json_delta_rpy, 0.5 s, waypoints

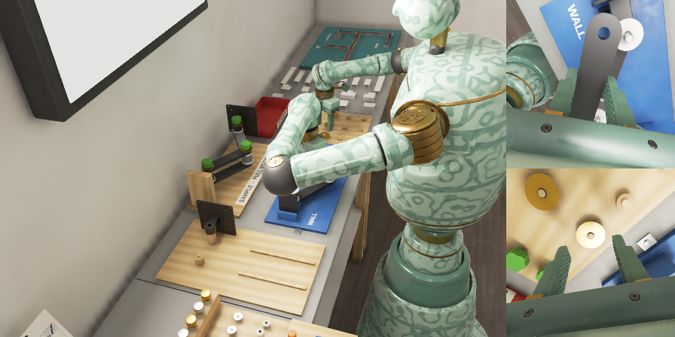R 444 -291 56, 1 0 -100, -87 50 0, 51. L 363 96 133, -10 6 -99, 86 -50 -12, 32. Base. Camera -27 1202 1018, 38 -71 -59, -91 -41 -8

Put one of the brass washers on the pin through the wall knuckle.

{"right": {"position": {"x": -0.2, "y": 1.1, "z": 0.4}}, "left": {"position": {"x": 11.3, "y": -9.5, "z": -2.7}, "rotation": {"roll": -0.1, "pitch": 0.0, "yaw": 0.0}, "grip": 0.19}, "base": {"forward": 0.1, "left": 0.0, "turn_left": 0.0}}
